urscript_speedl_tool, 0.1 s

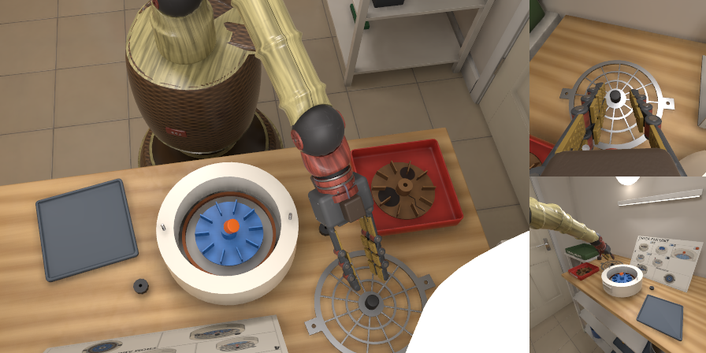R 173 925 300, 33 73 -60, -88 0 -48, 37. Camera 1025, 0 88 47, 100 0 0

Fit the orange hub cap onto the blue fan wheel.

speedl(in_tool([-0.053, -0.005, 0.060, 0.00, 0.00, 0.00]), a=5)
rq_move(184)
